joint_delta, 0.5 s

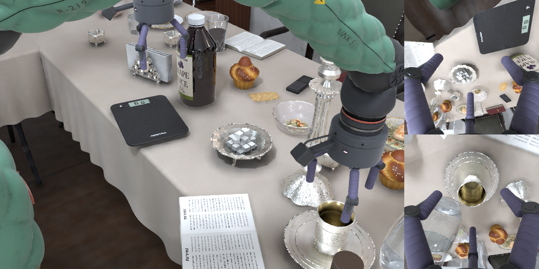R joints 22 43 9 69 -23 53 -24, 600 -421 154, -1 1 -100, -26 97 1, 102. L joints -17 34 10 95 -25 50 35, 528 47 252, 0 0 -100, 0 100 0, 102. Torso joints 258. Camera 105 -704 646, 48 66 -57, 81 -59 0

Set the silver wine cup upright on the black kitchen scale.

R502504505501494486504500 L500501500499500501500500
